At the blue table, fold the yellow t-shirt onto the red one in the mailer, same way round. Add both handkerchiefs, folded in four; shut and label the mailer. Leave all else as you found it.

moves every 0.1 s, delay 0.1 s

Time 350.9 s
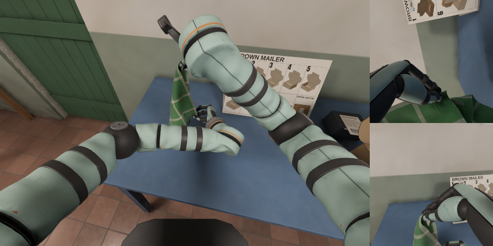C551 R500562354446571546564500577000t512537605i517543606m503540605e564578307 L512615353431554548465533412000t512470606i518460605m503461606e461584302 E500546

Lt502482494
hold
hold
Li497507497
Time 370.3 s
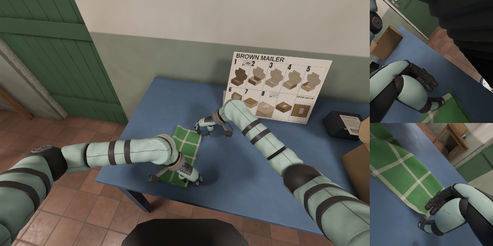C551 R522647354500600500405500532020t513523604i518556605m503555605e580607285 L505647299500600500404500529020t513477604i518444606m504445605e413595292 E500546

R501487497500503500500 L499487500500497500500
R501489495500505500500 L497488502500496500500
R500491493500509500500 L494491504500493500500
R499491491500511500500 L492492505500490500500
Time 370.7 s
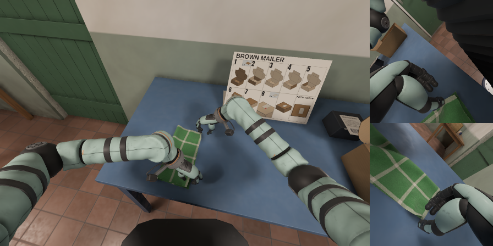C551 R523642352500600500408500539020t513523604i518556605m503555605e583607284 L504642299500600500403500523020t513477604i518444606m504445605e412593293 E500546

R500492491500511500500 L491492506500490500500
R500493491500511500500 L491493506500490500500
R500493490500511500500 L491493506500490500500
R500493490500511500500 L491493506500490500500
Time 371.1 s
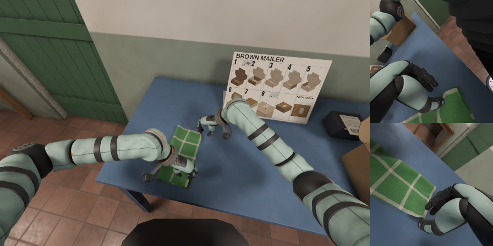C551 R523639349500600500416500554020t513523604i518556605m503555605e586609281 L501640303500600500400500508020t513477604i518444606m504445605e407591292 E500546

R500493491500511500500 L490493506500490500500
R500493491500511500500 L490493506501491500500
R500492491500511500500e498507492 L491493507501491500500
R500493490500511500500 L491493506500490500500
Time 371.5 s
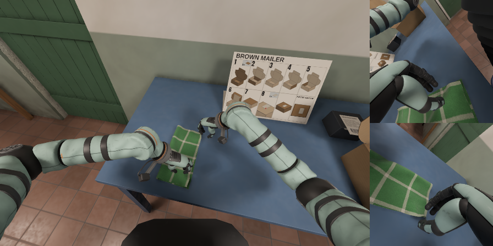C551 R523637345500600500427500568020t513523604i518556605m503555605e587611277 L496637306500600501400500493020t513477604i518444606m504445605e403590290 E500546

R500493490500511500500 L491493506500490500500
R500493491500511500500 L491493506500491500500
R500494492500511500500 L492493506500491500500
R500494493500509500500 L493494504500492500500
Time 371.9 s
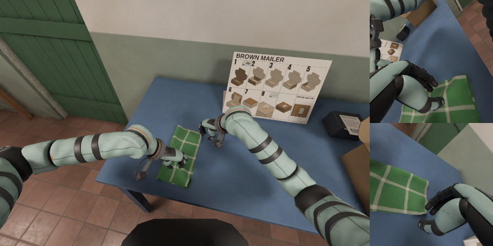C551 R523634341500600500439500580020t513523604i518556605m503555605e586614274 L492634309500600500402500478020t513477604i518444606m504445605e399588288 E500546

R500495494500506500500 L495496503500494500500
R500497496500504500500 L497497502500497500500
R500498498
L500498499
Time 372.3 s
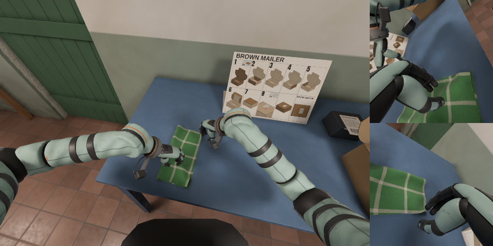C551 R523633339500600500447500585020t513523604i518556605m503555605e586615272 L490633311500600500404500471020t513477604i518444606m504445605e397588287 E500546

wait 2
R498500497500503501500t500495500i500506500m500506500 L500501503500496499500t500505500i500495499m500494500
R495502495499506502500t500489500i500511500m500512500 L499503507499492498500t500511500i500489499m500489500
R492505493499509504500t500484500i500516500m500516500 L498505511497489498500t500516500i500484500m500484500
R490507492500511505500t500486500i500513500m500513500 L498507515497487497500t500514500i500486500m500487500
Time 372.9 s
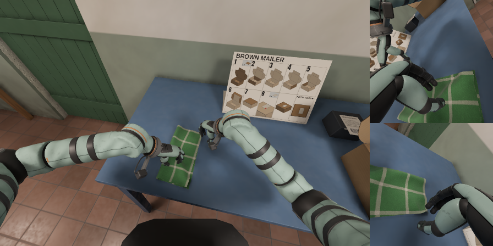C551 R522634339498600500451500587029t513519604i518561605m503561605e584617271 L490634312502600499406501465029t512481604i518440605m504440605e397589286 E500546

R489507491500512505500 L498507516497486496500
R489507491500513505500t500496500 L498507516497486496500
R490507491499513505500 L498507516497486497500
R490508491499512504500 L499507516497486496500
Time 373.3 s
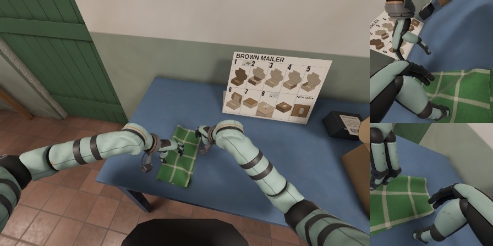C551 R517637335490600500468497595055t513505604i518573605m503573605e579622265 L489638320508600494416503446055t512495604i518427605m503427605e398592284 E500546

R489508492500512504500 L499507515497486496500
R489507492500513505500 L498507515497485497500
R490507491499513505500e491505490 L498507516497485497500
R490507491499512505500e497502495 L498507515497486496500
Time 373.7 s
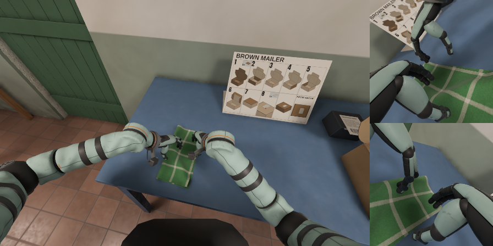C551 R512641332483599502487496599056t513505604i518573605m503573605e572626259 L489641327515599491430504429056t512495604i518426605m503427605e400597282 E500546

R490509492500512505500e499501497 L499508514498487496500
R491510493500511504500e500501499 L499510512498488497500
R493513496500506502500e501500500 L501513507499492499500
R495515498 L503515502500497500500
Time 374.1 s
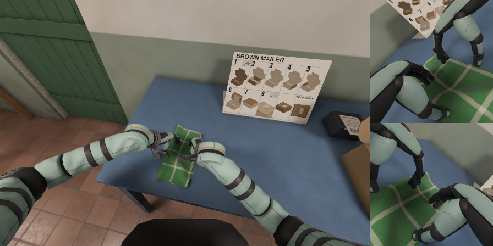C551 R507646329477597504506497600056t513505604i518573605m503573605e571627257 L488646334522597490446504416056t512495604i518426605m503427605e402601280 E500546

R498513499 L504513499
R499509500 L503509498
R499504500
L500500499
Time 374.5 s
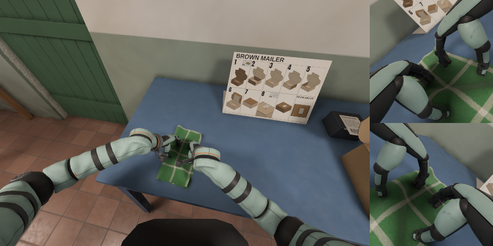C551 R506652329477597505507497600056t513505604i518573605m503573605e571627257 L489652334522597491448504415056t512495604i518426605m503427605e405604279 E500546

hold
hold
L501499499
R500500499 L501500499
L501501499
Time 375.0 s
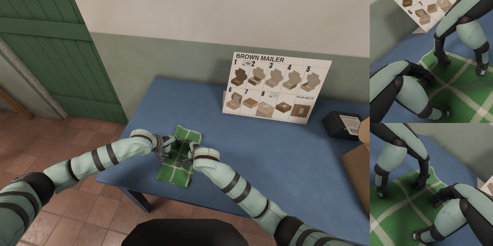C551 R505652329477597505507497600056t513505604i518573605m503573605e571627257 L490653334522597491448504415056t512495604i518426605m503427605e405605279 E500546

R500501499 L501502499
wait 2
L501502499t501499501m500499501
hold
Rm500501501
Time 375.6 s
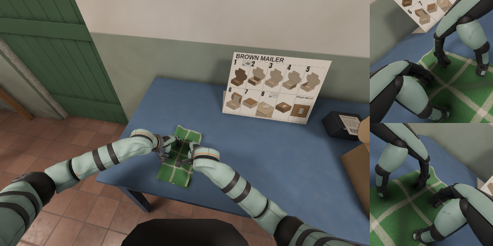C551 R505653329477597505507497600056t513505604i518573605m503574605e571627258 L490653335522597491448504415056t512496604i518426605m503427605e406605279 E500546

Lt501498500
hold
Rt500504500i500497500m500497500 Li500504500m500502500
Rt500505500i500495500m500495500 Lt501495500i500506500m500505500
Rt500505500i500495500 Lt500495500i500506500
Rt500505500i500495500m500495500 Lm500505500
Rm500499500 L500502498t500495500m500504500
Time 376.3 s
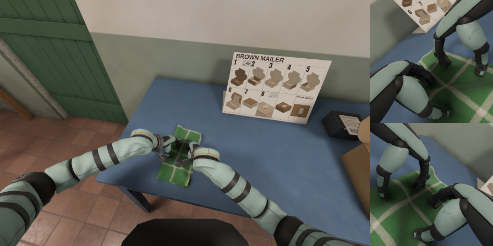C551 R505653329477597505507497600050t513507604i518569605m503571605e571627258 L490653335522597491448504415051t513494604i518431605m504429605e406605279 E500546

Rt500515498i500491499m500495499 Lt500495500
Rt501525496i499485498m500491499 Lt500499500m500500501
Rt501526495i499484497m500490499 Lt500489500i499507500m500503500
R500501499t501514497i500490498m500491500 Lt501479497i499514498m500507499
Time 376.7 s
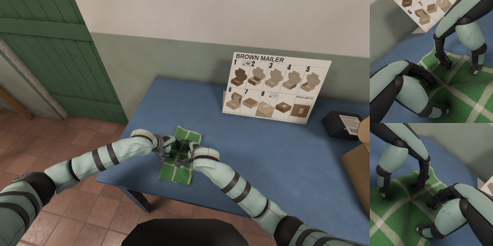C551 R505653329477597505507497600031t513520603i518560604m504567604e571627258 L490653335522597491448504415047t513492604i518433605m504432605e406605279 E500546

Rt500503500i500496500m500493500 Lt501472495i499517497m500510498
Rt499496502i500500501 Lt501480496m500509499
Rt499494503i500502502m500497501 Lt500494499i500505500m499507500
Rt499494502 Lt499503502m499505501
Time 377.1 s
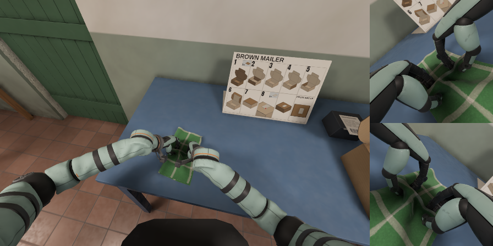C551 R505653329476597505507496600010t514532601i517551603m504559604e571627257 L490653334523597491448504415012t514469601i517449603m504439604e406605279 E500546

Rt499489502i501508501m499501501 Lt499506502i501499501m499504501
R501501499t500485502i500512501m499508502 Lt499506502i501499501
R500499500500500500500t500486501i500513500m499511501 L500499499500500500500m500504500
Rt500488500i500508500m499512501 Lt500502501i500500501
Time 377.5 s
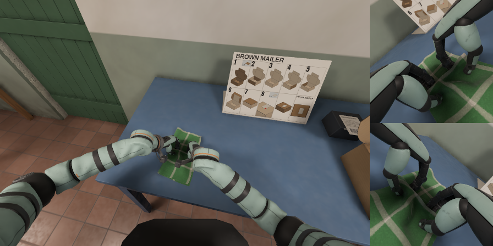C551 R505653329476597505507496600024t513522604i518558605m504559604e571627257 L490653334523597491448505415014t513473603i518449604m504442604e406605279 E500546

Rt500491500i500504500m499510501 Lt500499500i500501500m500503500
Li500502500m500502500
Rt500496500
Rm500502500 Lt500501500
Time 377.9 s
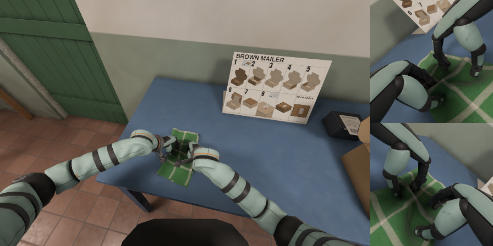C551 R505652329476597505507496600045t513510604i518566605m503570605e571627257 L490653334523597491448505415014t513474603i518449604m504445604e406605279 E500546

Rt500506500i500495500m500495500 L500500500i500499500
Rt500512500m500489500 L501501500t500503501i500496501m500499501
R501501499i500495500m500488500 Lt499504501i500493501m499497501
Rt500504500i500495500m500495500 L500502499t499504501i500493501
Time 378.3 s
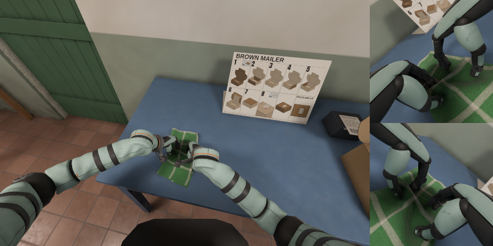C551 R505652329476597505507496600039t513513605i518563605m503567605e571627257 L490653334523597491448505415014t513475604i518449605m504446604e406605279 E500546

R500502499t500503500i500496500m500495500 Lt499504500m499495501
Rt500508498i500494499m500497499 Lt500505501i500498500
Rt501519495i500489497m500493498 Lt500506501m500495502
R501501500t502525492i500484495m500491498 Lm500495502
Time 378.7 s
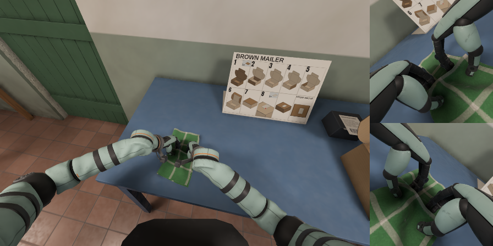C551 R505653330476597505506496600026t513520604i518558605m504560605e571627258 L490653335523597491448505415020t513476604i518442606m503445604e406605279 E500546

Rt502517494i500488497 L500502499t499506501m500495502
Rt500505499i500496499
Rt500500501i499498500m500498501
Rt499497501i499500500 Lt499505501m499495502
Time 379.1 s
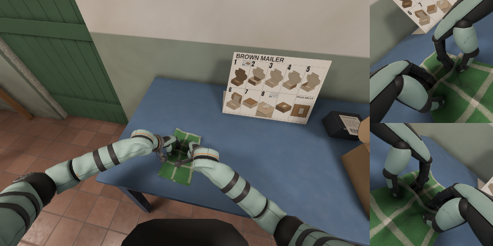C551 R505653329476597505507496600001t514536601i518549603m504552603e571627258 L490653334523597491448505415023t513478604i518442605m504443604e406605279 E500546

Rt499496502i500500501m500500501 Lt498505501
R500500499t499496502 Lt499502501i500502500m500498502
Rt500502500i500497500m500498500 Lt499496500i500505500m500503501
R500501499t501508497i500494498m500496499 Lt499495500i500505500m500504501
Rm500496500 Lt499494500i500505500m500505500
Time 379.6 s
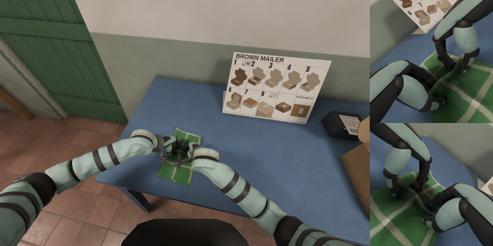C551 R505653329476597505507496600005t513532603i518548604m504552604e571627258 L490653335523597491448505415022t513479605i518444605m504443605e406605279 E500546

Ri500495498 L500502499t500494500i500506500m500505500
R500501499 Lt500494500i500505500m500505500
Rt501507498 Lt500494500i500506500
Lt499494499i500506499m500504500
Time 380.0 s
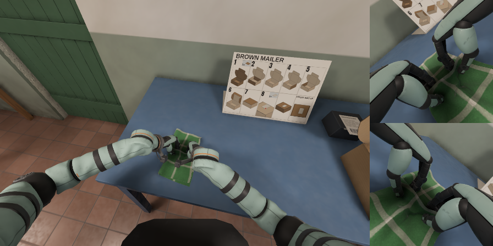C551 R505653329476597505507496600001t513534602i518547604m504549603e571627258 L490653335523597491448505415011t513473605i518450606m504448605e406605279 E500546

Rm500498500 Lt499493499i500506499m500499500
R500502499t501508497i499494498 L499503499t499494499i500506499
Rm500497500 Lt500494500
Lt500499500i499506499
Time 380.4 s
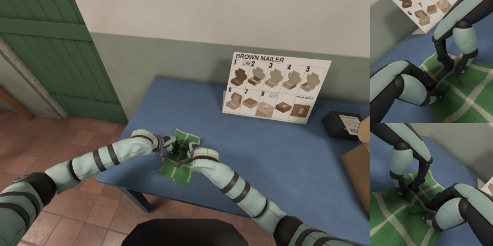C551 R505653329476597506507496600001t513534602i518547604m504549603e571627258 L490653335523597491448505415003t513468605i518455606m504449604e406605279 E500546

Lt500496499i499504499
R501501499 Lt500489496i498509497m500503500
L500502499t501484494i498512495m500505499
R500502499 Lt501482493i499513495m500505499
